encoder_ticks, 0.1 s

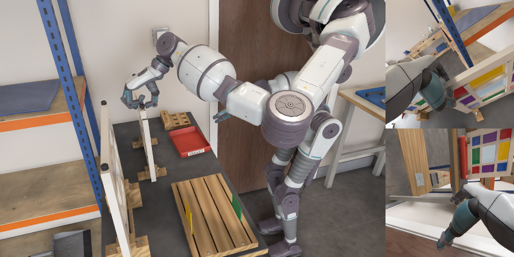R joints -38 6 -5 134 -28 -38 -25, 299 -269 -20, 37 -63 -69, 86 52 -1, 119, tips 21 -14 152, 30 130 154, 6 130 154. L joints 70 44 -61 109 38 -87 62, 727 172 295, 6 1 -100, -99 -14 -6, 12, tips 24 -35 133, 26 -80 136, 8 -54 93. Torso joints 567. Base. Camera 643 1110 774, -9 -85 -53, -99 13 -4
1611,2119,1994,3576,1729,1618,1759,119,21,-14,152,30,130,154,6,130,154,2843,2546,1358,3285,2480,1062,2755,12,24,-35,133,26,-80,136,8,-54,93,567,0,0,2048

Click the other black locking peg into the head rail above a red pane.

1610,2119,1994,3576,1729,1618,1759,119,21,-14,152,30,130,154,6,130,155,2843,2546,1359,3285,2482,1062,2754,8,24,-37,133,27,-75,136,8,-55,93,567,0,0,2048
